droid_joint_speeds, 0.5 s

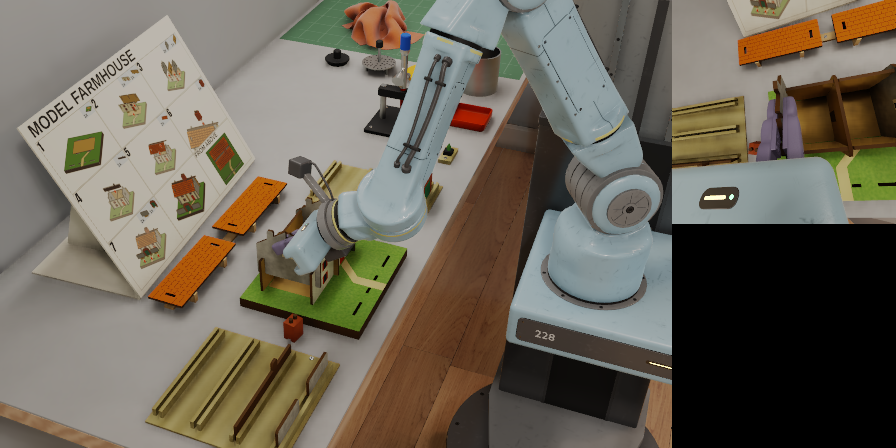R joints 60 26 23 128 -124 58 -52, 347 -412 104, -1 -82 -57, -100 1 0, 3. Torso joints 416. Base. Camera 1222 25 838, -75 -31 -58, -38 93 0

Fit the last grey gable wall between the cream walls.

[0.00, 0.01, 0.00, 0.00, -0.01, 0.00, 0.01, 1.00, 0.000, 0.000, 0.000, 0.000]
